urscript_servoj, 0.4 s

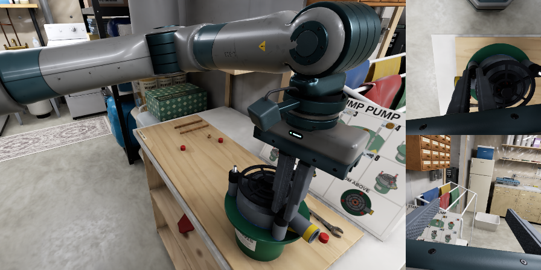R joints 46 75 8 142 -116 72 47, 520 -382 536, 98 19 -7, 18 -98 -3, 128. L joints 95 -3 -82 85 -86 98 -83, 541 -149 204, 0 0 -100, -15 99 0, 12. Torso joints 662. Base. Camera 298 -293 491, 44 74 -50, 86 -52 -1
servoj([0.7965, 1.3036, 0.1449, 2.4745, -2.0256, 1.2597, 0.8270]) # right
rq_move(0) # right
servoj([1.6502, -0.0530, -1.4306, 1.4798, -1.5093, 1.7153, -1.4486]) # left
rq_move(232) # left
set_torso([0.662])
set_base([0.000, 0.000, 0.0000])

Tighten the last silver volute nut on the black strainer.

servoj([0.7978, 1.3042, 0.1441, 2.4749, -2.0254, 1.2599, 0.8277]) # right
servoj([1.6586, -0.0551, -1.4378, 1.4814, -1.5066, 1.7083, -1.1251]) # left
rq_move(202) # left
set_base([0.000, 0.000, -0.0005])
